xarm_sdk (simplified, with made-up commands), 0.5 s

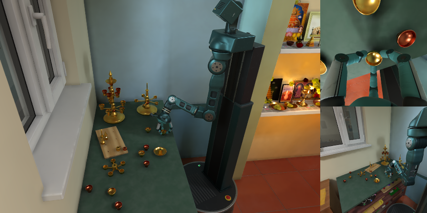R 329 -163 32, 0 0 -100, -96 -27 0, 36, tips 0 -26 152, 23 13 152, -23 13 152. Base. Camera 980 967 1019, -41 -75 -51, -89 46 3
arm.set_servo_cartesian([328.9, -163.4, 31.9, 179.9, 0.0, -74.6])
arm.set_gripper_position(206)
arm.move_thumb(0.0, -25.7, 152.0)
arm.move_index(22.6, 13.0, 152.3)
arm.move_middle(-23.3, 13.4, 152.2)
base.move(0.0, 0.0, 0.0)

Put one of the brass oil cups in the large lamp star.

arm.set_servo_cartesian([335.1, -178.3, 61.7, 179.9, 0.0, -77.4])
arm.set_gripper_position(120)
arm.move_thumb(0.0, -20.1, 149.8)
arm.move_index(14.5, 8.5, 149.0)
arm.move_middle(-16.0, 9.3, 149.3)
